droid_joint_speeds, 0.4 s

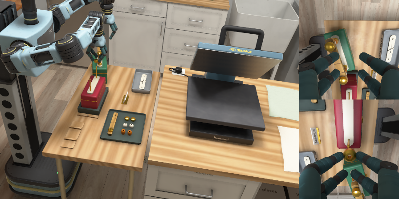R joints 112 9 -90 98 -68 91 90, 360 52 234, 0 0 -100, -100 1 0, 19, tips 18 -17 131, 19 19 131, -19 10 128, -19 -10 128. L joints 114 72 -88 124 -69 106 55, 361 268 261, 0 0 -100, 100 -1 0, 35, tips 18 26 131, 19 -25 131, -19 -25 131, -19 25 131. Torso joints 653. Base. Camera 736 -1334 1090, -4 79 -61, 99 12 9

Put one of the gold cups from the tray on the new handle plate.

[-0.06, 0.06, -0.06, 0.09, -0.07, -0.07, 0.01, 0.96, 0.000, 0.000, 0.000, 0.000, 0.000, 0.000, 0.000, 0.000, 0.000, 0.000, 0.000, 0.000, 0.00, 0.00, 0.00, 0.00, 0.00, 0.00, 0.00, 0.69, 0.000, 0.000, 0.000, 0.000, 0.000, 0.000, 0.000, 0.000, 0.000, 0.000, 0.000, 0.000, 0.000, 0.000, 0.000, 0.000]
